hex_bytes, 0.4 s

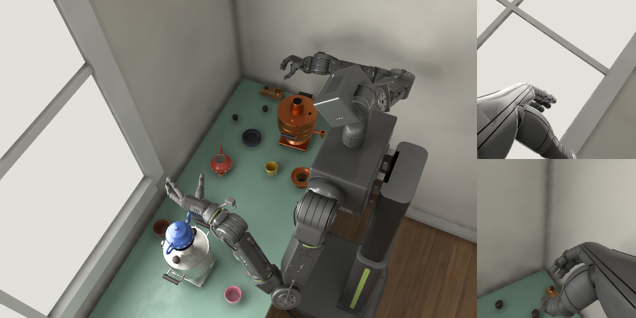R 60 1421 1312, -60 80 -3, -15 -8 99, 36, tips 13 15 104, 20 63 105, 5 64 105, -9 34 55, -18 33 50. L -260 1164 682, -27 -1 96, 92 30 26, 81, tips 13 10 103, 18 -89 104, 3 -90 105, -11 -90 102, -24 -88 86. Base. Camera 1748, -8 84 54, 100 9 0

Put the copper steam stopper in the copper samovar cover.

8008048048008008008D98008008008008008008008008008008008008008008007FE7FE806800800800000800800800800800800800800800800800800800800800BBD704802
